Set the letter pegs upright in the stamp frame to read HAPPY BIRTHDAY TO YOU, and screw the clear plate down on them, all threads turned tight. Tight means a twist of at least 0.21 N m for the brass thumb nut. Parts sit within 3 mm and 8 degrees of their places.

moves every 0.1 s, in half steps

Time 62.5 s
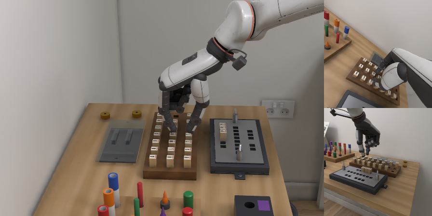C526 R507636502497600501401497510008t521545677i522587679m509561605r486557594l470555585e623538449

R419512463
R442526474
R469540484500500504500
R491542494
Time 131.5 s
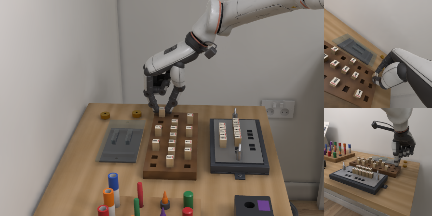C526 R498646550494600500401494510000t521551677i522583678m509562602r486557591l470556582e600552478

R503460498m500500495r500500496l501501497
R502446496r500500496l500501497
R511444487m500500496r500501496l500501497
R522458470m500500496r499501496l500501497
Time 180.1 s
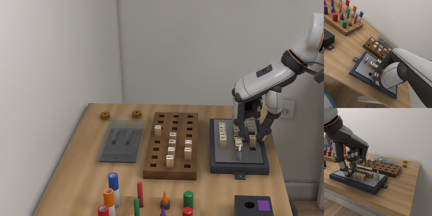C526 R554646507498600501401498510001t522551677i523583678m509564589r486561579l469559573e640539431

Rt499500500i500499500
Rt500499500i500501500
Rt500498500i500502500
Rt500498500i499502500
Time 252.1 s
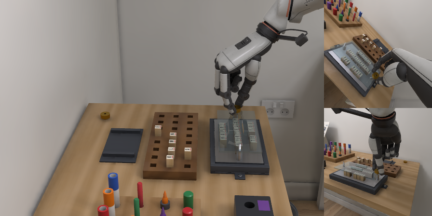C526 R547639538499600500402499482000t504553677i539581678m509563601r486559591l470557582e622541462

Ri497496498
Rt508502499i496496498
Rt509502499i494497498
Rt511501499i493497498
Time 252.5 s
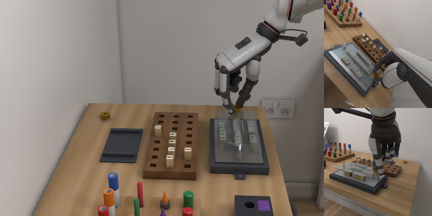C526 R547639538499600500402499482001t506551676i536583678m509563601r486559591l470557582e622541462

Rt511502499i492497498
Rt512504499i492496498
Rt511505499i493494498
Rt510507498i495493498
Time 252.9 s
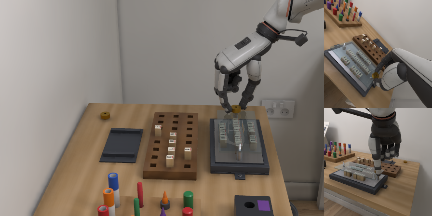C526 R547639538499600500402499482009t517545677i525588678m509563601r486559591l470557582e622541462

Rt505499500i497501500
Rt502496500i499503500
Rt501495500i500504500
Rt496497499i505503499
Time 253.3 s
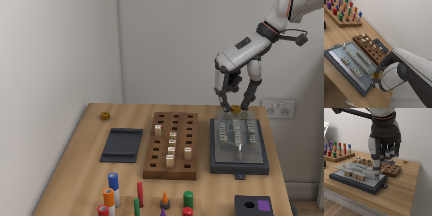C526 R547639538499600500402499482014t521541677i522591678m509563601r486559591l470557582e622541462

Rt488501500i511499500
Rt483506500i516494500
Rt484509500i514491500
Rt493509499i507492499
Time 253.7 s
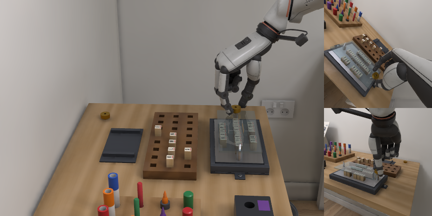C526 R547639538499600500402499482009t504545677i539587678m509563601r486559591l470557582e622541462

Rt501509500i499492499
Rt506509499i495492498
Rt508506500
Rt507504500
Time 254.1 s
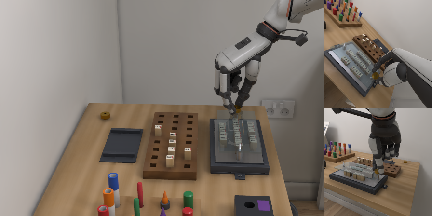C526 R547639538499600500402499482000t504552677i538581678m509563601r486559591l470557582e622541462

Rt507503500i496496499
Rt508502499i494497498
Rt510502499i493497498
Rt512502499i493497498
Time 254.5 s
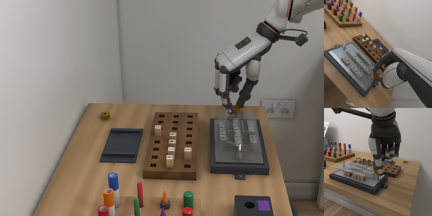C526 R547639538499600500402499482003t507550677i535584678m509563601r486559591l470557582e622541462

Rt512503498i492496498
Rt512505498i493495498
Rt510506498i494494498
Rt505499500i496500500
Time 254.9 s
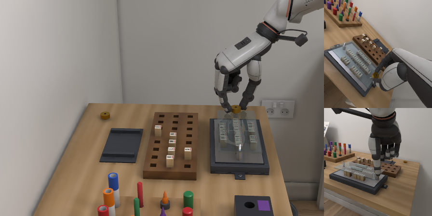C526 R547639538499600500402499482009t519545677i524588678m509563601r486559591l470557582e622541462

Rt503497500i498502500
Rt502495500i500504500
Rt498497500i502503500
Rt491499500i508501500
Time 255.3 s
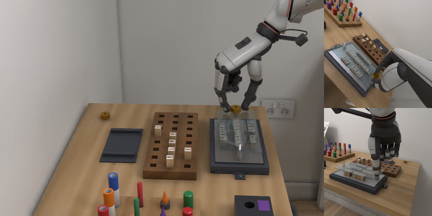C526 R547639538499600500402499482016t521540677i523592678m509563601r486559591l470557582e622541462

Rt484505500i514496500
Rt483509500i516492500
Rt489509499i510492499
Rt498509500i502492499
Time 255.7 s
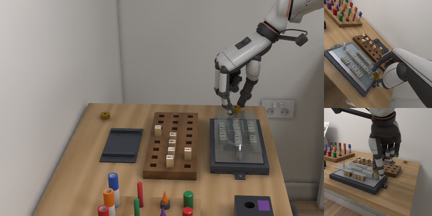C526 R547639538499600500402499482005t502548677i541585678m509563601r486559591l470557582e622541462

Rt505508499i497492498
Rt507508499i495492498
Rt507504500i496495499
Rt507503500i496496499
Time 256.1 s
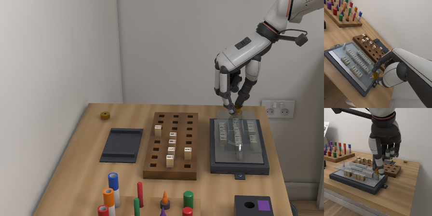C526 R547639538499600500402499482000t504552676i538581678m509563601r486559591l470557582e622541462

Rt508502500i495496499
Rt510502499i494497498
Rt511502499i493497498
Rt512503498i492496497
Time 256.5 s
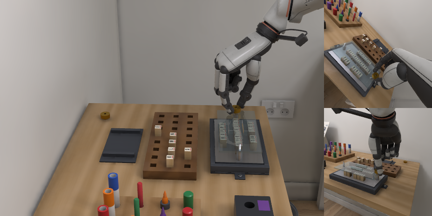C526 R547639538499600500402499482005t510548677i533586678m509563601r486559591l470557582e622541462

Rt511504498i492495498
Rt510505498i493494498
Rt509507498
Rt504499500i498501500
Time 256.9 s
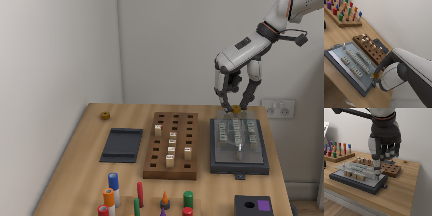C526 R547639538499600500402499482010t519545677i523588678m509563601r486559591l470557582e622541462

Rt502496500i499504500
Rt500495500i500505500
Rt494497500i505503500
Rt487502500i513498500
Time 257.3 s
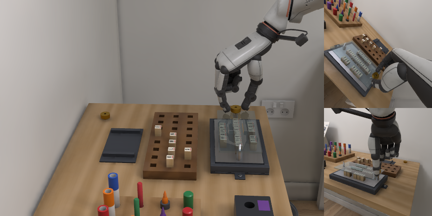C526 R547639538499600500402499482016t521540677i523592678m509563601r486559591l470557582e622541462

Rt483507500i516493500
Rt486509500i514491500
Rt494509500i505492499
Rt502509499i498492498
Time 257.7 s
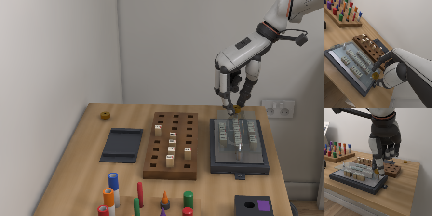C526 R547639538499600500402499482006t502547677i541585679m509563601r486559591l470557582e622541462

Rt507509499i495491498
Rt508505500i496494499
Ri496495499
Rt507503500i495496499
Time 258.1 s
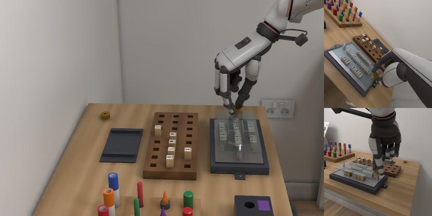C526 R547639538499600500402499482000t505552677i538581678m509563601r486559591l470557582e622541462

Rt508502499i494497498
Rt510502499i493497498
Rt511503498i492497497
Rt512504498i493496497
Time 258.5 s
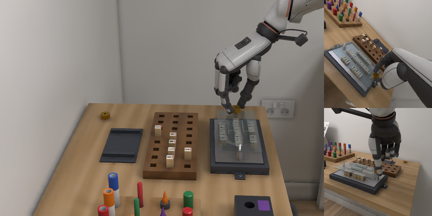C526 R547639538499600500402499482006t511547677i531586678m509563601r486559591l470557582e622541462

Rt511505498i493495498
Rt510506498i495494498
Rt505499500i496500500
Rt503497500i499503500
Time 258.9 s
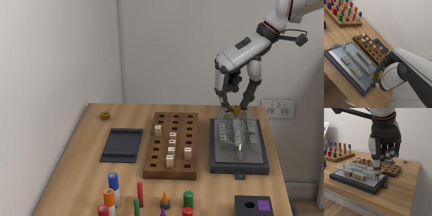C526 R547639538499600500402499482011t520544677i522589678m509563601r486559591l470557582e622541462

Rt502495500i500504500
Rt497497500i503503500
Rt489500500i509500500
Rt483506500i515495500
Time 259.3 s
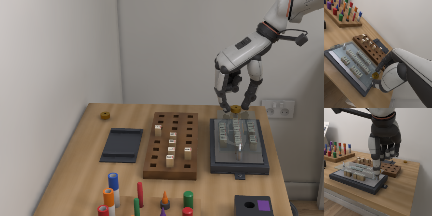C526 R547639538499600500402499482016t517540677i526592678m509563601r486559591l470557582e622541462

Rt484509500i516492500
Rt491509500i509492500
Rt500509499i501492499
Rt505509499i495491498
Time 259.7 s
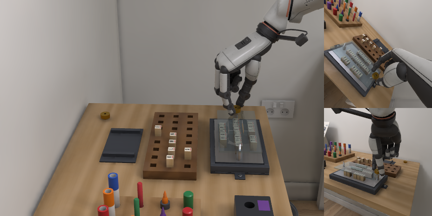C526 R547639538499600500402499482001t502550677i541583678m509563601r486559591l470557582e622541462

Rt507508499i495492498
Rt506503500i496495499
Rt507502500i496496499
Rt509502499i495497498
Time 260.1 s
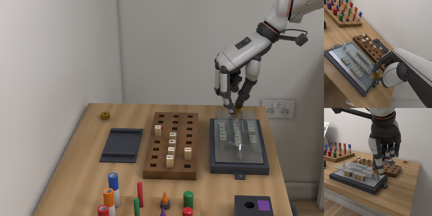C526 R547639538499600500402499482000t505552677i537582678m509563601r486559591l470557582e622541462

Rt510502499i494497498
Rt511502499i493497498
Rt511503499i492496498
Rt511504499i492495498
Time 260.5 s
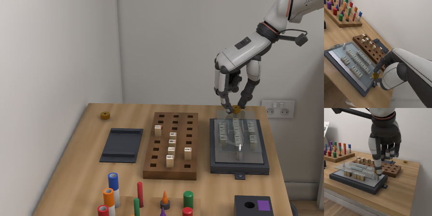C526 R547639538499600500402499482007t513546677i530587679m509563601r486559591l470557582e622541462

Rt510506498i493494498
Rt509507498
Rt504498500i498502500
Rt502495500i500505500
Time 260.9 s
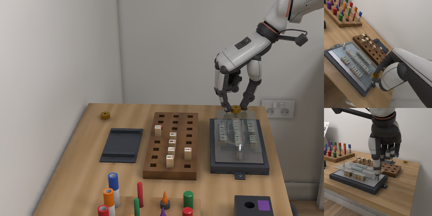C526 R547639538499600500402499482011t520544677i522589679m509563601r486559591l470557582e622541462

Rt500496500i502504500
Rt493498500i507502500
Rt486503500i513497500
Rt483508500i516493500
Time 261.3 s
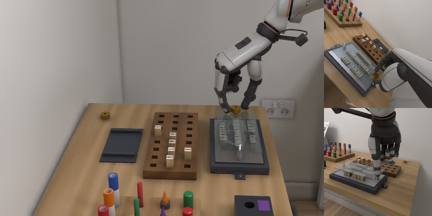C526 R547639538499600500402499482016t517540677i527592679m509563601r486559591l470557582e622541462

Rt488510499i512491499
Rt496509499i504492499
Rt503509499i497492498
Rt506508500i494492499
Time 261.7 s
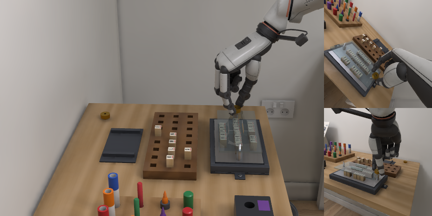C526 R547639538499600500402499482000t504552676i540581678m509563601r486559591l470557582e622541462

Rt507504500i496495499
Ri496496499
Rt508502499i496497498
Rt509502499i494497498
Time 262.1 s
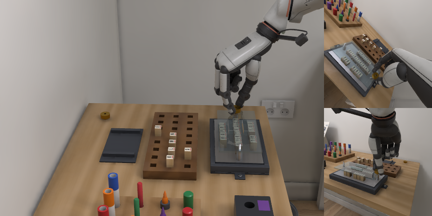C526 R547639538499600500402499482000t506551676i536582678m509563601r486559591l470557582e622541462

Rt510502499i493497498
Rt511503499i492497498
Rt512504499i493496498
Rt511505498i493494498
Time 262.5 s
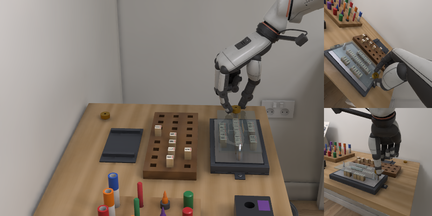C526 R547639538499600500402499482008t514546677i527588678m509563601r486559591l470557582e622541462

Rt509507498
Rt505499500i497501500
Rt502496500i499503500
Rt501495500i500504500
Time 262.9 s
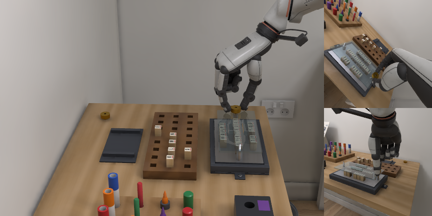C526 R547639538498600500402499482012t520543677i522590679m509563601r486559591l470557582e622541462

Rt496497500i504503500
Rt489501500i511499500
Rt483507500i516494500
Rt485509500i515491500
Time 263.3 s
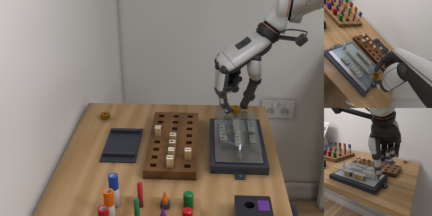C526 R547639538499600500402499482015t513541677i530591679m509563601r486559591l470557582e622541462

Rt492509499i507492499
Rt501509499i499492498
Rt506509499i495492498
Rt508505500
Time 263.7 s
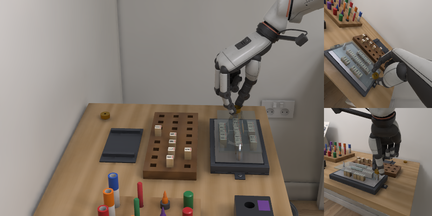C526 R547639538499600500402499482000t504553676i539581678m509563601r486559591l470557582e622541462

Ri496495499
Rt507503500i496496499
Rt508502499i494497498
Rt510502499i493497498
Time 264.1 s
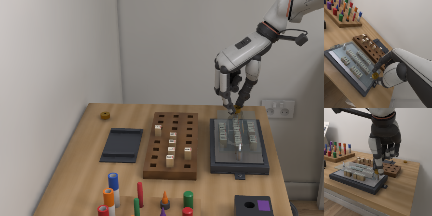C526 R547639538499600500402499482001t506551677i536583678m509563601r486559591l470557582e622541462

Rt512502499i493497498
Rt512503499i492496498
Rt512505499i493495498
Rt510506498i494494498
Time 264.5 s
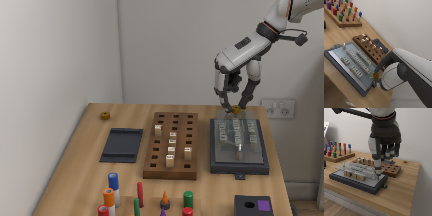C526 R547639538499600500402499482008t514546677i527588679m509563601r486559591l470557582e622541462

Rt506499500i496500500
Rt503497500i498502500
Rt502495500i500504500
Rt499496499i503503499
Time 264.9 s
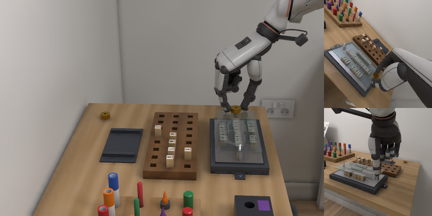C526 R547639538499600500402499482014t521542677i522591679m509563601r486559591l470557582e622541462

Rt492499500i509501500
Rt484505500i514496500
Rt482509500i515492500
Rt489510499i510491499
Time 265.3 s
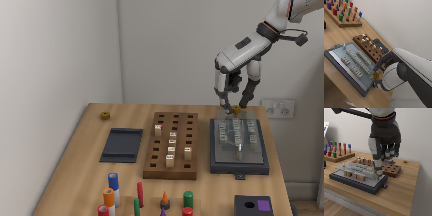C526 R547639538499600500402499482013t509542677i534590678m509563601r486559591l470557582e622541462

Rt498509499i502492499
Rt505508500i497492499
Rt507508500i495492499
Rt507504500i496495499
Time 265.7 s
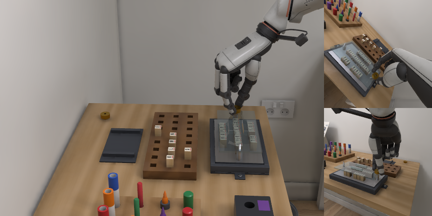C526 R547639538499600500402499482000t504552677i539581678m509563601r486559591l470557582e622541462

Rt507503500i496496498
Rt508502500i495497498
Rt510502499i494497498
Rt511502499i492497498
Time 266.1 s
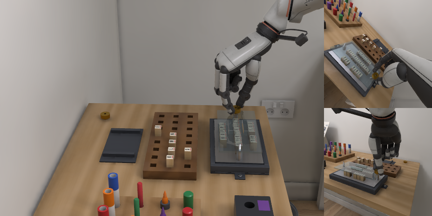C526 R547639538499600500402499482003t507550677i535584679m509563601r486559591l470557582e622541462

Rt512503499i492496498
Rt512504498i493495497
Rt511505498i494494498
Ri495493498
